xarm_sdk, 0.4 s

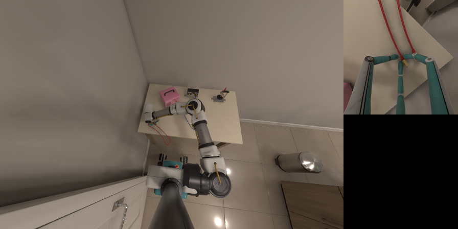R 451 236 12, 1 3 -100, -12 99 3, 17, tips 0 -15 199, 14 8 200, -13 7 200. Camera 61 5 1074, 43 5 -90, 11 -99 0
arm.set_servo_cartesian([451.4, 236.3, 12.0, 178.4, 0.8, -173.0])
arm.set_gripper_position(85)
arm.move_thumb(0.0, -14.9, 199.3)
arm.move_index(13.7, 8.1, 199.7)
arm.move_middle(-12.8, 6.8, 200.0)

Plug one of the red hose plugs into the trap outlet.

arm.set_servo_cartesian([451.3, 235.7, 9.2, 178.5, 0.8, -173.0])
arm.set_gripper_position(0)
arm.move_thumb(0.0, -6.3, 199.3)
arm.move_index(12.7, 7.1, 199.7)
arm.move_middle(-4.6, 2.6, 199.4)
